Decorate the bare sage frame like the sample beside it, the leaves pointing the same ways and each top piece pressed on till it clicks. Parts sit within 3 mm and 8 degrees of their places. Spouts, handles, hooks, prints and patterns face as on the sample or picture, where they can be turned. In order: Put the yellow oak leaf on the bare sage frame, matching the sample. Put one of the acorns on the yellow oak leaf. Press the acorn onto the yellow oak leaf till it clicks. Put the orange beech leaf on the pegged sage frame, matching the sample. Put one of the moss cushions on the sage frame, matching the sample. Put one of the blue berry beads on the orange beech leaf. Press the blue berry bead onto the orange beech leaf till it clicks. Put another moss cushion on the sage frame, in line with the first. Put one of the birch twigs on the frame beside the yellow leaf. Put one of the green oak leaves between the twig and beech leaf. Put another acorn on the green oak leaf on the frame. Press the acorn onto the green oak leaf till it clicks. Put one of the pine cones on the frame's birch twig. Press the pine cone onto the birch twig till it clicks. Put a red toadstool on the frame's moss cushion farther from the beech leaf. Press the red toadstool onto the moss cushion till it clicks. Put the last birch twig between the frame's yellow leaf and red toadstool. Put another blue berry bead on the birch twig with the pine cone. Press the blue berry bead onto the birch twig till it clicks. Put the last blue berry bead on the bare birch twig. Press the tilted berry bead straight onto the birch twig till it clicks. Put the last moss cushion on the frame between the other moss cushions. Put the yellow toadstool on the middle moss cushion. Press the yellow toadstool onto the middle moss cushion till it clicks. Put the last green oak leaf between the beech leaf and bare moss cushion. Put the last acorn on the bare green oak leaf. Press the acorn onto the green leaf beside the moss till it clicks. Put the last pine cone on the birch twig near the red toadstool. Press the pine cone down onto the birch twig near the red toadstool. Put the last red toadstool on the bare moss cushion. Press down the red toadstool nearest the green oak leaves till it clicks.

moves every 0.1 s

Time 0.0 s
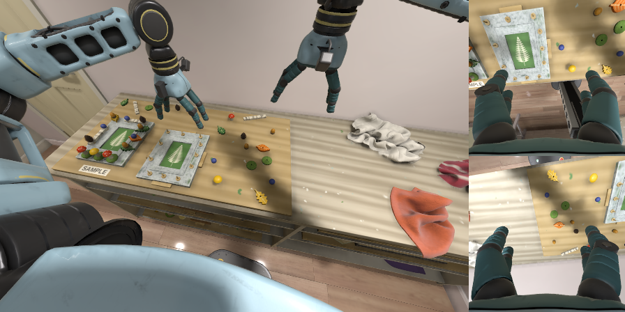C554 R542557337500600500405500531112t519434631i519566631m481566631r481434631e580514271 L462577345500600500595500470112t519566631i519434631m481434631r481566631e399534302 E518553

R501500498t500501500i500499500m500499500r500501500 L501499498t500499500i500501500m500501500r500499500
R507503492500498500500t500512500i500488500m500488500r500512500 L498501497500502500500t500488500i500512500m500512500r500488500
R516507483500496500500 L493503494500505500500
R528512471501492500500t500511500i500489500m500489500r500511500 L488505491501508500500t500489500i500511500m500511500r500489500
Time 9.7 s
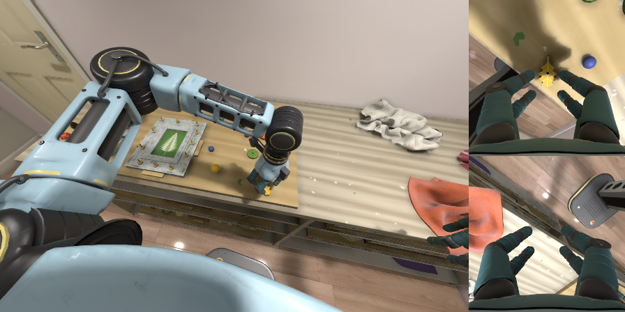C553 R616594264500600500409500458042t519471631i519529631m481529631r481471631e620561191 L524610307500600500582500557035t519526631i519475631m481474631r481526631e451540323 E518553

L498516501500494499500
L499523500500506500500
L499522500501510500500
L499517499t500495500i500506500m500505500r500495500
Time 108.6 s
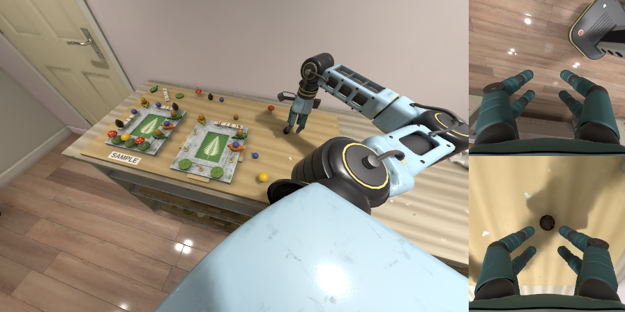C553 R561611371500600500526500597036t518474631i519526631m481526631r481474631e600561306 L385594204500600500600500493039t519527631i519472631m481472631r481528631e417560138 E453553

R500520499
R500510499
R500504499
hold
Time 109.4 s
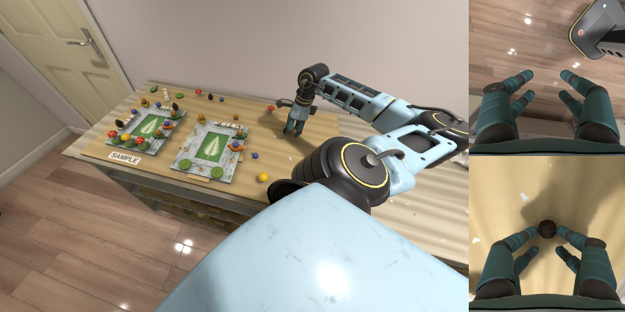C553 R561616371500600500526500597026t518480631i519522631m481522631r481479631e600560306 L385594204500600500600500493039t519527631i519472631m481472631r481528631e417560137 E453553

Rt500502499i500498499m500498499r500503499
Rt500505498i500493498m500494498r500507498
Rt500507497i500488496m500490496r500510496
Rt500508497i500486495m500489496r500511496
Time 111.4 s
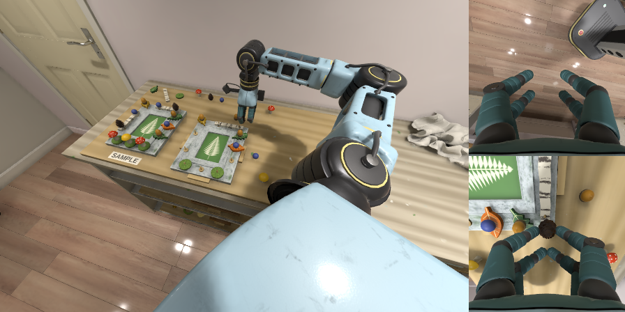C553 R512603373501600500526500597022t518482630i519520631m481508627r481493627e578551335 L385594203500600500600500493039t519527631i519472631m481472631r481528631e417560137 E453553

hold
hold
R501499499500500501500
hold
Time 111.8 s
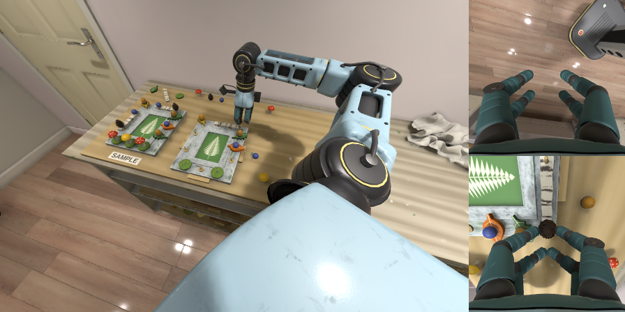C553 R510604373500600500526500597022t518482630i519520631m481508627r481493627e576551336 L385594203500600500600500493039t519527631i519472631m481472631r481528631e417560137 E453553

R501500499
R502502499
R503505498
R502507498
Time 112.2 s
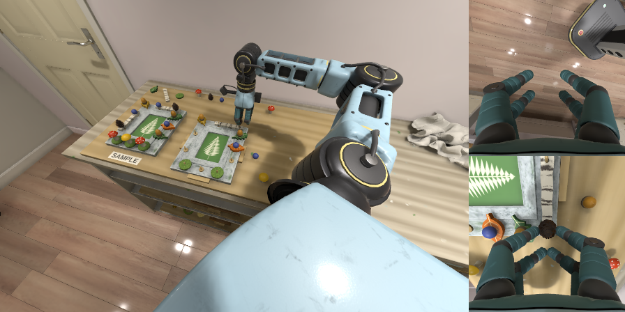C553 R510605373500600500526500597022t518482630i519520631m481508627r481493627e577551335 L385594203500600500600500493039t519527631i519472631m481472631r481528631e417560137 E453553

R502508498
R501508499
R501507499
R501505499
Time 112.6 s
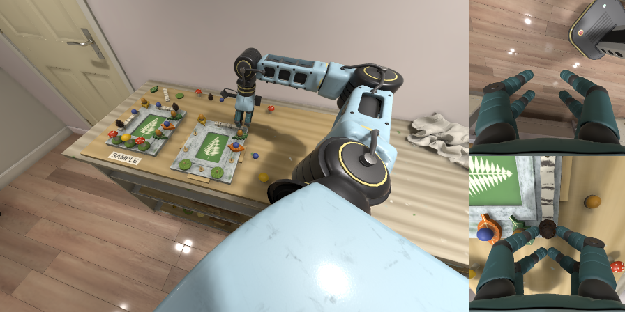C553 R510608372500600500526500597022t518482630i519520631m481508627r481493627e577552335 L385594203500600500600500493039t519527631i519472631m481472631r481528631e417560137 E453553

hold
Rt500508498i500485495m500499500r500502500
hold
hold
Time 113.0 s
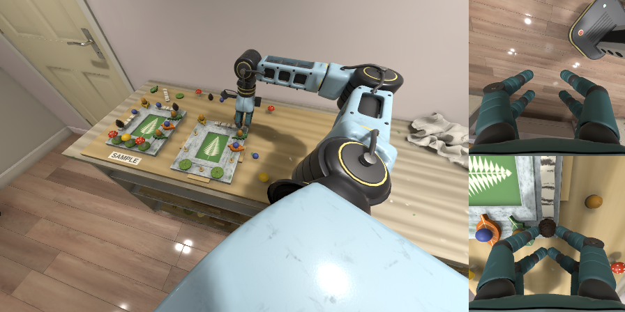C553 R510608372500600500526500597021t518483630i519519631m481508627r481493627e577552335 L385594204500600500600500493039t519527631i519472631m481472631r481528631e417560137 E453553

Rt500504499i500493498r500501500
Rt500500499i500501500m500500499r500499500
Rt500498500i500503500m500502500r500497500
Rt500496500i500504500m500504500r500495500
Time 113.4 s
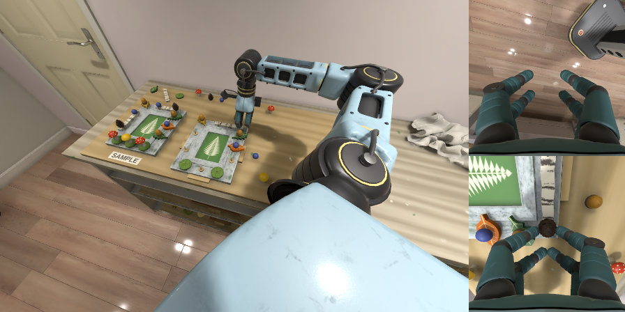C553 R510608372500600500526500597024t518481630i519521631m481508627r481492628e577552335 L385594204500600500600500493039t519527631i519472631m481472631r481528631e417560137 E453553

Rt500496500i500504500m500505501r500495500
R500500500
Rt500499500i500501500m500507502r500492502
Rt500499501i500499500m500509503r500491503
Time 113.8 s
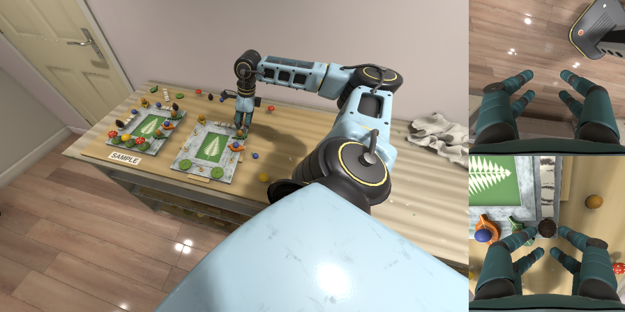C553 R510608372500600500526500597031t518478630i519524631m481513628r481487628e577552335 L385594203500600500600500493039t519527631i519472631m481472631r481528631e417560137 E453553

R500493500i500499500m500509503r500491503
R500482500m500507502r500493502
R500478501t500505500i500495500m500498501r500502501
R500485500
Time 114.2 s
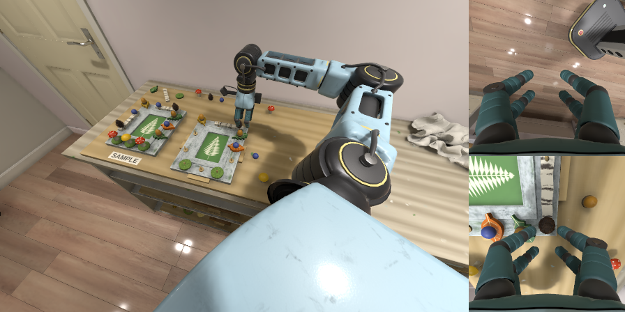C553 R510605373500600500526500597031t518477631i519523631m481521631r481479631e577551335 L385594203500600500600500493039t519527631i519472631m481472631r481528631e417560137 E453553

Rt500506500i500495500
Rt500505500i500495500m500495500r500504500
Rt500505500i500495500m500495500r500505500
Rt500505500i500495500
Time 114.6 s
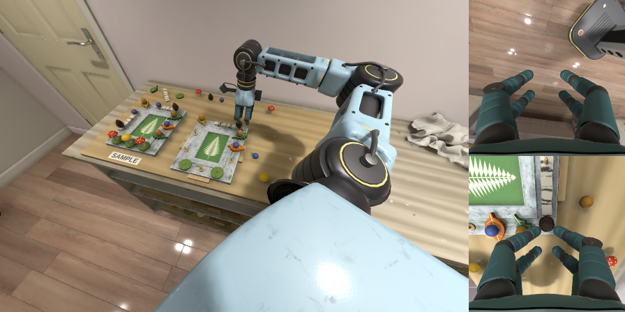C553 R510602373500600500526500597016t518485631i519517631m481515631r481484631e577551336 L385594203500600500600500493039t519527631i519472631m481472631r481528631e417560137 E453553

Rt500505500i500495500m500495500r500504500
Rt500505500i500495500m500495500r500505500
Rt500505500i500495500
Rt500505500i500495500m500495500r500505500
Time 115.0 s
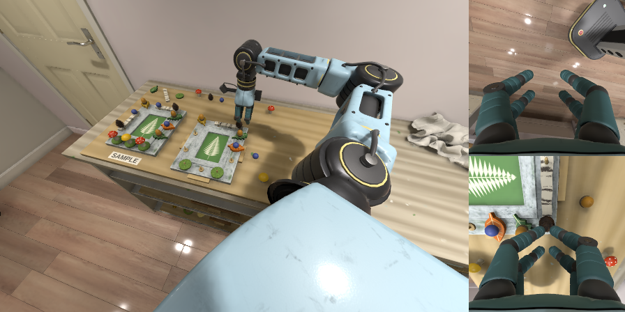C553 R510602373500600500526500597005t518491631i519511631m481510631r481489631e577551336 L385594203500600500600500493039t519527631i519472631m481472631r481528631e417560137 E453553

Rt500505500i500495500m500495500r500505500
Ri500495500m500495500r500505500
R501502499t500502499i500498499m500499499r500501499
R501506500t500505497i500493496m500495497r500505497
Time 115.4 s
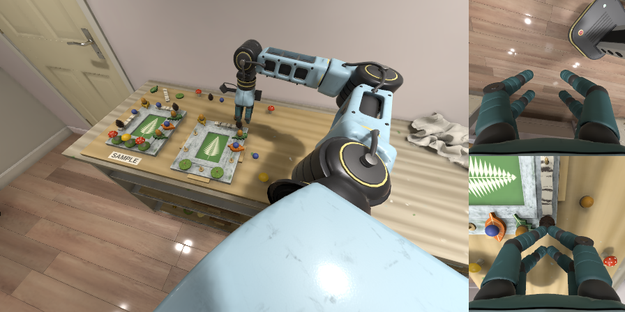C553 R510602373500600500526500597000t518494632i519509632m481507631r481493631e577551336 L385594204500600500600500493039t519527631i519472631m481472631r481528631e417560137 E453553

R501510500t500506497i500492496m500493496r500507496
R501513500
R501514500
hold
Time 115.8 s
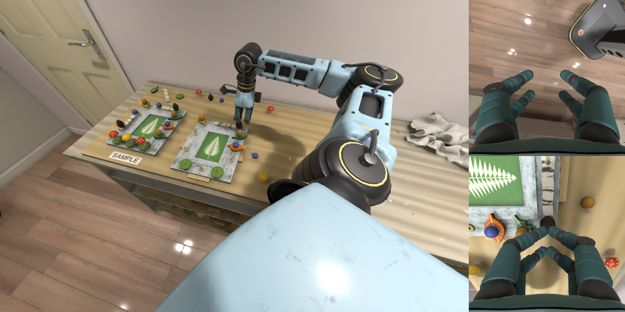C553 R510604374499600501526499597000t518494630i519509630m481506630r481494630e577551337 L385595204500600500600500493039t519527631i519472631m481472631r481528631e417560139 E453553

hold
hold
R501504502t500502499i500496499m500497499r500503499
R502496503t500500501i500499500m500499500r500499500
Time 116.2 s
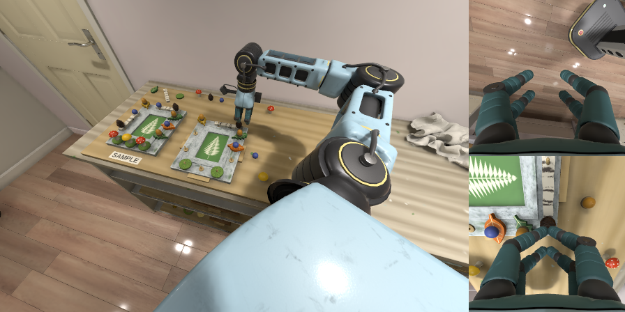C553 R510603373498600501526500597000t518494630i519509630m481506630r481493630e577551336 L385595204500600500600500493039t519527631i519472631m481472631r481528631e417560138 E453553

R507490507t500498500i500502500m500502500r500498500
R514486511499501499500t500496500i500505500m500504500r500496500
R525487519500502499500t500488499i500512500m500511500r500490500
R535492526500503499500t500478500i500521501m500521501r500480501
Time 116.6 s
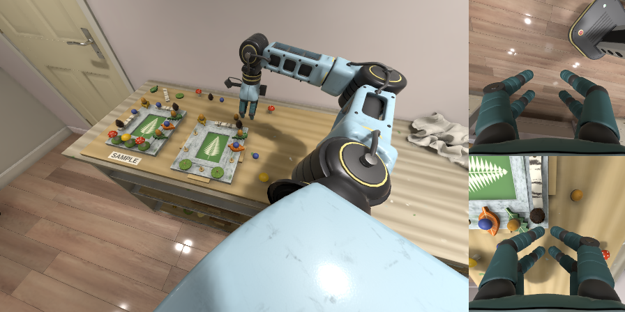C553 R514600376499600500527500596008t518490631i519513630m481510630r481489630e578551335 L385594203500600500600500493039t519527631i519472631m481472631r481528631e417560137 E453553

R542500534500504500500i500516501
R546506537500505500500m500514500r500487500
R547510539501505499500r500493500
R548511538501505499500i500502500
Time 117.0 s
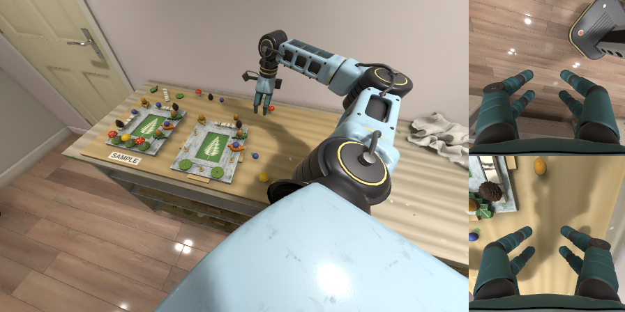C553 R531601391500600499533501594042t518471631i519528631m481529631r481472631e580552333 L385594203500600500600500493039t519527631i519472631m481472631r481528631e417560137 E453553

R547510538501504499500
R545510536501504500500
R537511530501503500500
R528512522501503499500
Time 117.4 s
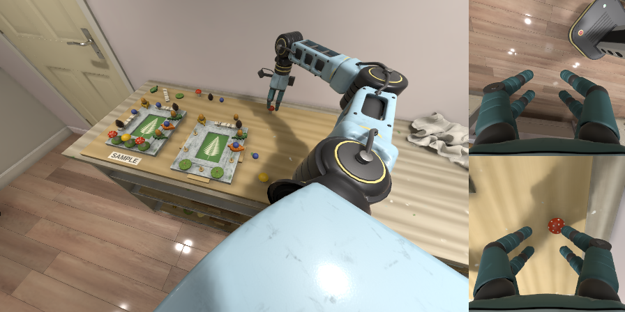C553 R546606403499600499537501593043t518471631i519529631m481529631r481471631e579552334 L385594203500600500600500493039t519527631i519472631m481472631r481528631e417560137 E453553

R516508513
hold
hold
R500499499501500500500
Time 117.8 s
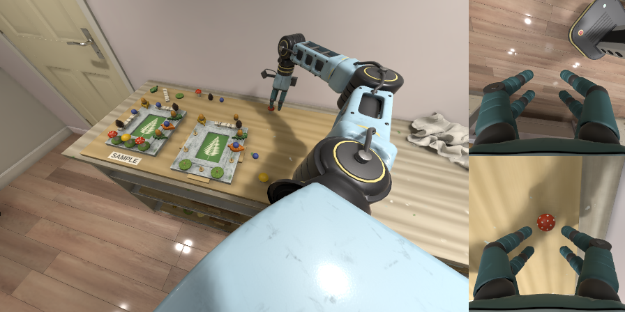C553 R549607406500600499538500592043t518471631i519529631m481529631r481471631e577552335 L385594203500600500600500493039t519527631i519472631m481472631r481528631e417560137 E453553

hold
R500502499
R499516499
R499531499
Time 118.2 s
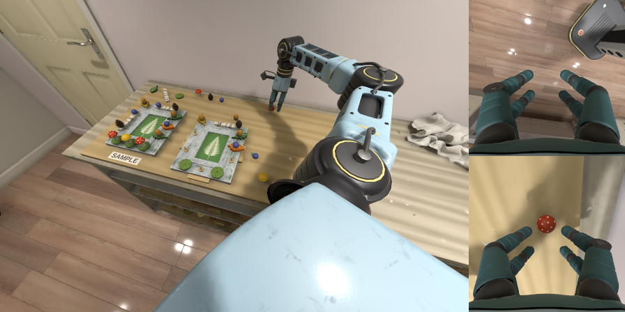C553 R548610406500600500538500592043t518471631i519529631m481529631r481471631e577552335 L385594204500600500600500493039t519527631i519472631m481472631r481528631e417560137 E453553

R499532499
R499523499
R500511499
hold
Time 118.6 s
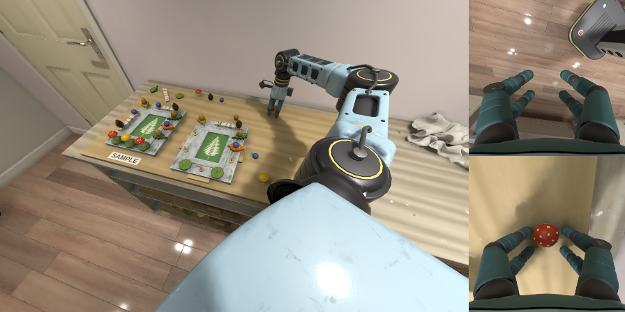C554 R548618406500600500538500592043t518471631i519529631m481529631r481471631e577553335 L385594203500600500600500493039t519527631i519472631m481472631r481528631e417560137 E453553

hold
Rt500505500i500494500m500494500r500506500
Rt500511500i500488500m500488500r500512500
Rt500511500i500488500r500512500
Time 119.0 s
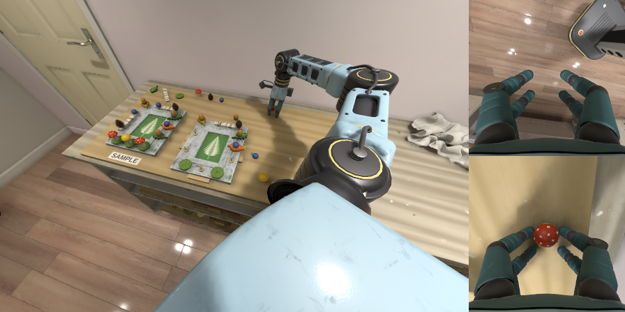C553 R548618406500600500538500592030t518477631i519523631m481523631r481477631e577553335 L385594203500600500600500493039t519527631i519472631m481472631r481528631e417560137 E453553

Rt500511500i500489500m500489500r500511500
Rt500502500i500495499m500495499r500505499
Rt500503500i500496500m500496500r500504500
Ri500496499m500496499r500505499
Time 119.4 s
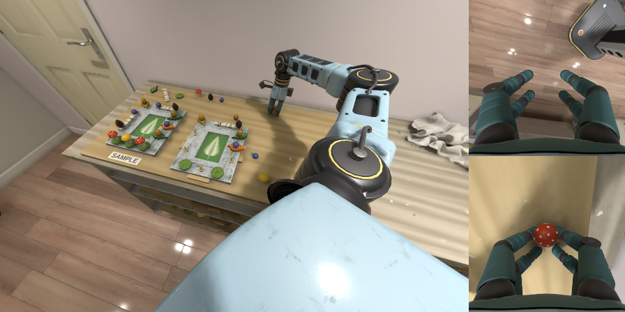C553 R548618406500600500538500592016t518483631i519515631m481516631r481485631e577553335 L385594203500600500600500493039t519527631i519472631m481472631r481528631e417560137 E453553

Rt500506498i500491497m500492497r500509497
Rt500508497i500487495m500488495r500513495
Rm500490496
R500498499t500508497i500488495
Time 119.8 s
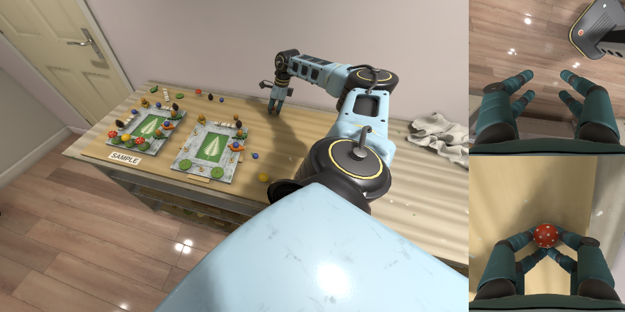C553 R548618406500600500538500592013t518485630i519514630m481507628r481494628e577553335 L385594203500600500600500493039t519527631i519472631m481472631r481528631e417560137 E453553

R499492498
R496484496
R489475488
R479471479500501500500
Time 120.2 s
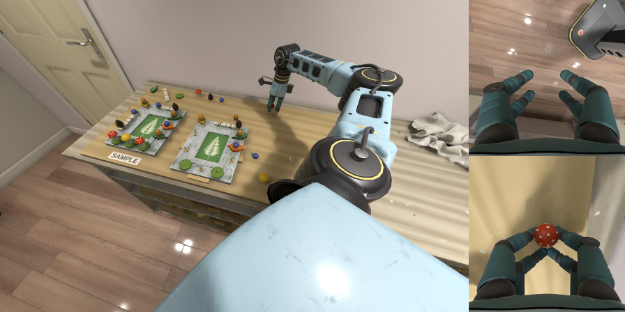C554 R546612403500600500538500592013t518485630i519513630m481507628r481494628e578552335 L385594203500600500600500493039t519527631i519472631m481472631r481528631e417560137 E453553

R468472468500502500500
R459477461500502500500
R454480456499503500500
R452482454499503500500
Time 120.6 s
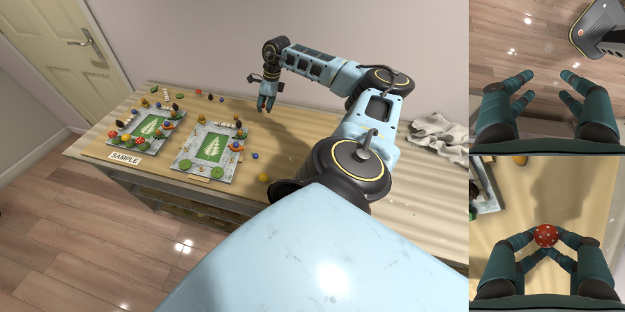C553 R531604390500600501541499591013t518485630i519513630m481507628r481494628e581552332 L385594204500600500600500493039t519527631i519472631m481472631r481528631e417560137 E453553

R452483454
R452484454499502501500
R451486454499503501500
R451489453499503501500
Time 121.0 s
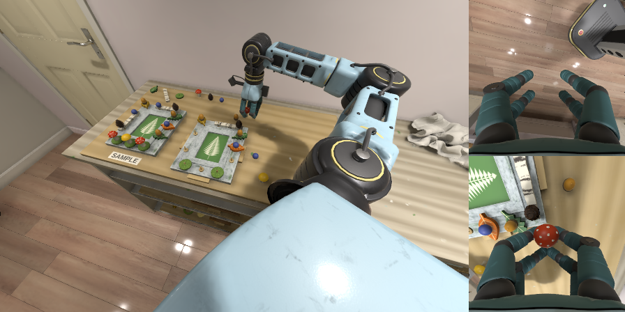C553 R514599374500600501544499590013t518485630i519513630m481507628r481494628e579551334 L385594204500600500600500493039t519527631i519472631m481472631r481528631e417560137 E453553

R451495453499503500500
R450501452
R450505452499502501500e472495517 Le500500499
R450506452499503501500
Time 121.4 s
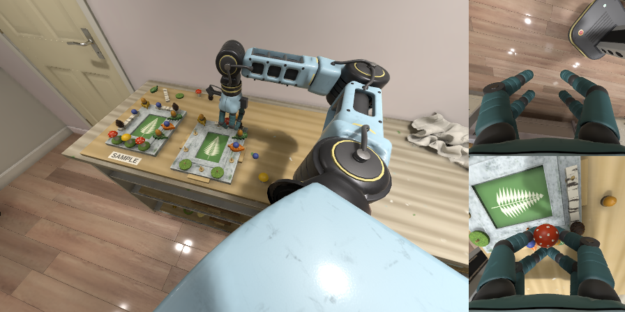C553 R496599358500600501546499589013t518485630i519513630m481507628r481494628e572551339 L385594204500600500600500493039t519527631i519472631m481472631r481528631e417560137 E453553

R451506453499503501500
R451506453499503501500
R451507453499503501500
R451507453
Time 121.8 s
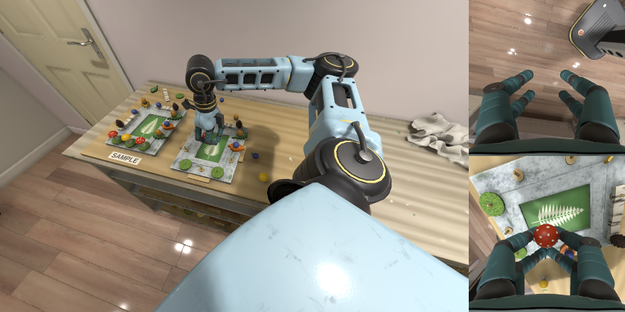C553 R479601342500600501550499587013t518485630i519513630m481507628r481494628e557549345 L385594203500600500600500493039t519527631i519472631m481472631r481528631e417560137 E453553

R452507454499502501500
R455507456499502501500e445497506
R464508464500502501500
R474510474500502501500
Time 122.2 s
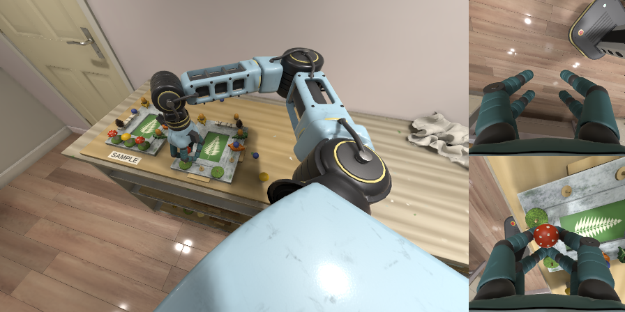C553 R464603327500600501552499586013t518485630i519513630m481507628r481494628e539547348 L385594203500600500600500493039t519527631i519472631m481472631r481528631e418560137 E453553

R486508485
hold
hold
hold
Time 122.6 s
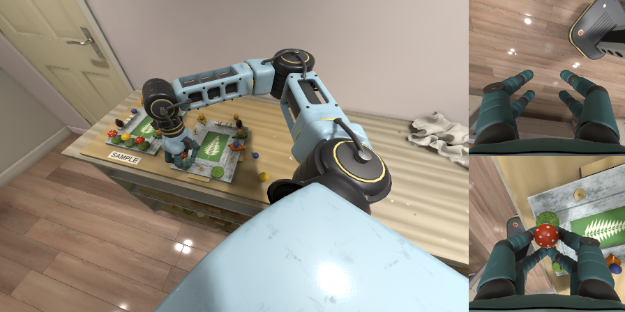C553 R461605325500600500552500585013t518485630i519513630m481507628r481494628e534548348 L385594203500600500600500493039t519527631i519472631m481472631r481528631e417560137 E453553

hold
R502503501
R502506501500501500500
R502508501
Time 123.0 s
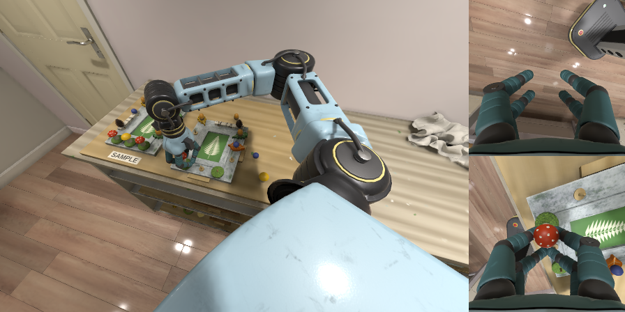C553 R462606325500600500553500585013t518485630i519513630m481507628r481494628e535548348 L385594203500600500600500493039t519527631i519472631m481472631r481528631e418560137 E453553

R502508500
R501508500
R501508500
hold
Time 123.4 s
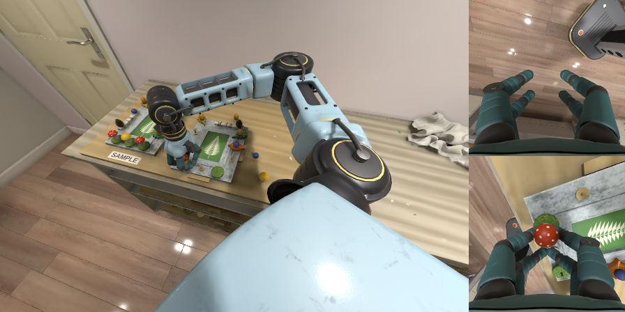C553 R462609325500600500553500585013t518485630i519513630m481507628r481494628e535550348 L385594203500600500600500493039t519527631i519472631m481472631r481528631e418560137 E453553

hold
hold
R501500500t500506499i500491497m500497499r500503499
Rt500502500i500497499m500499500r500501500
Rt500499500i500501500m500501500r500499500
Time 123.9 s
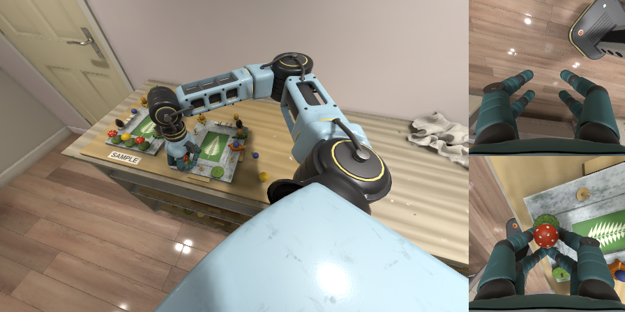C553 R462610325500600500553500585014t518484631i519514631m481508628r481493628e535550348 L385594203500600500600500493039t519527631i519472631m481472631r481528631e417560137 E453553

Rt500497499i500503500m500503500r500497500
Rt500495499i500505500m500505500r500495500
Rt500491500i500509500m500512502r500487502
Rt500494501m500512502r500486502
Rm500511502r500488502
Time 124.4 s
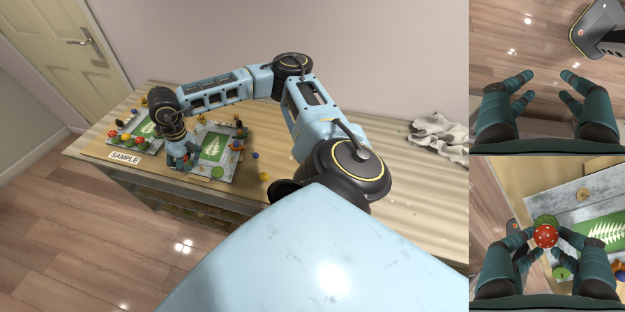C553 R462610325500600500553500585029t518476630i519521631m481517629r481484630e535550348 L385594203500600500600500493039t519527631i519472631m481472631r481528631e418560137 E453553

R502497499t500496501i500506501m500511502r500489502
R501487499i500505500r500492501
R501475499m500506501
R500473499
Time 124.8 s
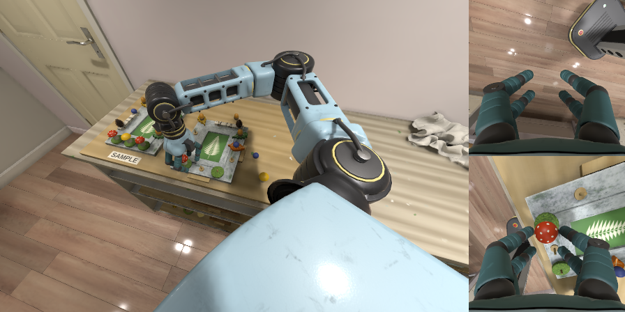C553 R462607325500600500553500585037t518473631i519527631m481526631r481474631e535549348 L385594203500600500600500493039t519527631i519472631m481472631r481528631e418560137 E453553

R501479499i500501500
R501488500
hold
hold
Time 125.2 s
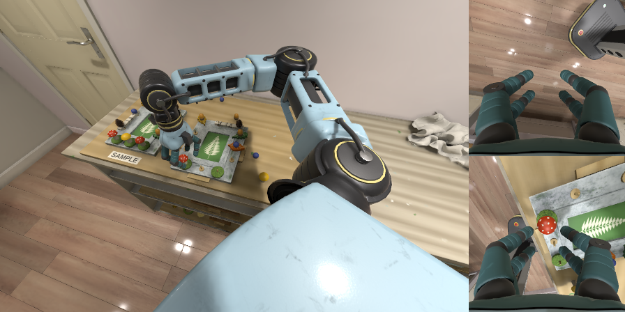C553 R462600325500600500553500585039t518473631i519528631m481528631r481472631e535547348 L385594203500600500600500493039t519527631i519472631m481472631r481528631e417560137 E453553

Rt500505500i500495500m500495500r500505500
hold
Rt500506500m500495500r500505500
Rt500506500i500495500m500495500r500505500
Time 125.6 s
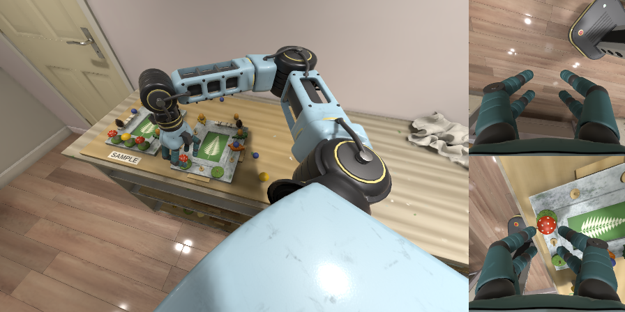C553 R462600325500600500553500585030t518477631i519524631m481523631r481477631e535547348 L385594203500600500600500493039t519527631i519472631m481472631r481528631e417560137 E453553

Rt500506500i500496500m500495500r500505500
Rt500506500i500496500m500495500r500505500
Rt500506500i500496500m500495500r500505500
Rt500506500i500496500m500495500r500505500
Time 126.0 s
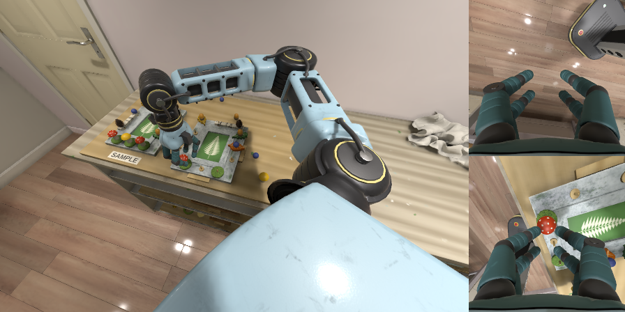C553 R462600325500600500553500585019t518485631i519519631m481518631r481482631e535547348 L385594203500600500600500493039t519527631i519472631m481472631r481528631e418560137 E453553

Rt500506500i500496500m500495500r500505500
Rt500506500i500496500m500495500r500505500
Rt500506500i500496500m500495500r500505500
Rt500506500i500496500m500495500r500505500
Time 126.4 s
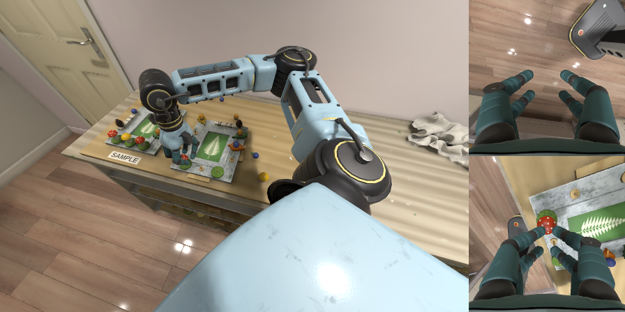C553 R462600325500600500553500585007t518492631i519515631m481513631r481487631e535547348 L385594203500600500600500493039t519527631i519472631m481472631r481528631e418560137 E453553

Ri500496500m500495500r500505500
Ri500496500m500495500r500505500
R501500499i500496500m500495500r500505500
R501504499t501502499i500499499m500498499r500502499
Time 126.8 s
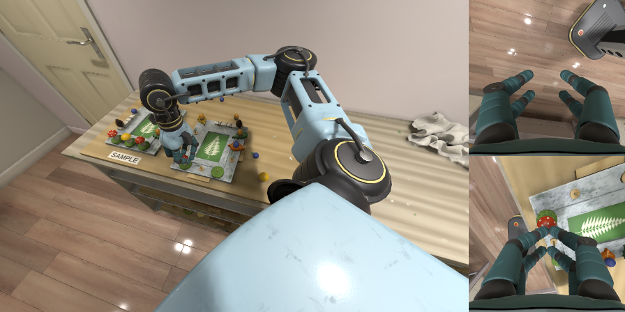C553 R462600325500600500553500585000t518496631i519511631m481507631r481493631e535547348 L385594203500600500600500493039t519527631i519472631m481472631r481528631e417560137 E453553

R501508500t501505498i500494498m500494497r500506497
R501512500t500508496i500489495m500489494r500511494
R502514501t500507496i500487495m500488494r500512494
R502514502i500488495
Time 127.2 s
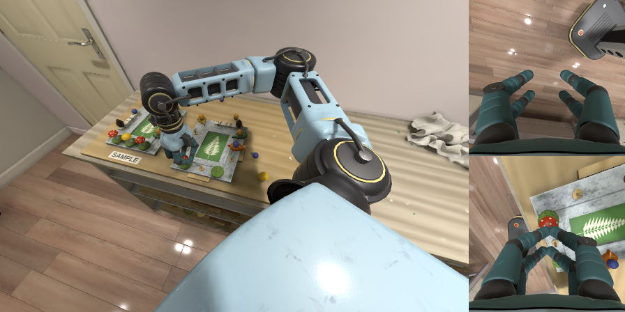C553 R461602325499600501553500585000t518498630i519510630m481506630r481494630e534548349 L385594204500600500600500493039t519527631i519472631m481472631r481528631e417560139 E453553

hold
hold
hold
R502504502t500504499i500491497m500492496r500508496
R503496503t500492501i500502500m500504499r500496499
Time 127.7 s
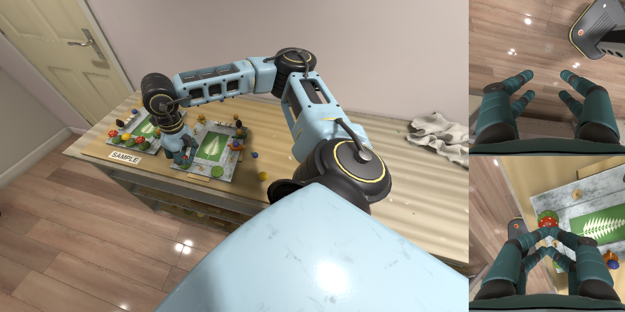C553 R461602325498600502553500585000t518497629i519510630m481506630r481494630e535548349 L385594204500600500600500493039t519527631i519472631m481472631r481528631e417560139 E453553

R508490505t500480502i500514501m500517501r500483501
R517485507t500480501i500519501m500522501r500478501
R531485510t500482501e531494499
R543488515t500490500e546496497
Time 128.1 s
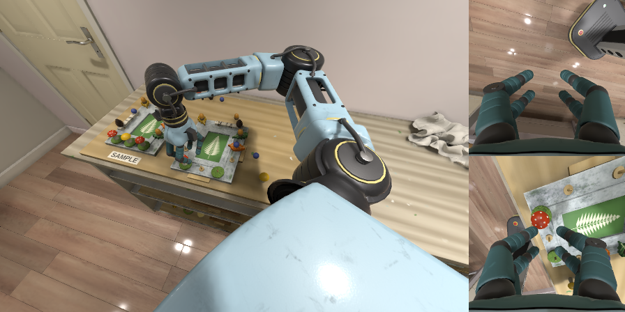C553 R467598327499600500553500585031t518477631i519524631m481524631r481476631e541546347 L386594203500600500600500493039t519527631i519472631m481472631r481528631e418560137 E453553

R552493520
R557496522
R558497523
R559496523
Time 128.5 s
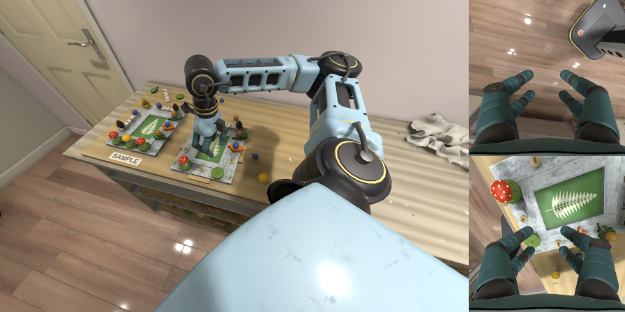C553 R485597334499600500553500585040t518472631i519528631m481528631r481472631e561549344 L385595203500600500600500493039t519527631i519472631m481472631r481528631e418560137 E453553

R559495523
R559496522
R559497523e548510465
R557498522e542511464
